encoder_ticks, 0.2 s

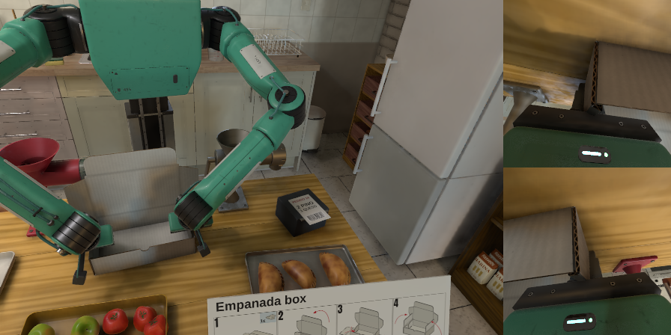R joints 81 34 -122 86 115 -76 -136, 460 -223 19, -59 2 -80, -4 -100 0, 9. L joints 74 12 -110 74 -68 82 54, 471 26 18, -58 2 -82, -5 -100 1, 10. Torso joints 755. Base. Camera 1157 -93 717, -75 34 -57, 37 93 7
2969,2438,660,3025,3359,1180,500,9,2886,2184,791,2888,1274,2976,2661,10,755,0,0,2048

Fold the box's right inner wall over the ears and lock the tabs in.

2958,2435,657,2999,3379,1155,476,0,2886,2173,784,2868,1284,3005,2667,1,754,0,0,2048
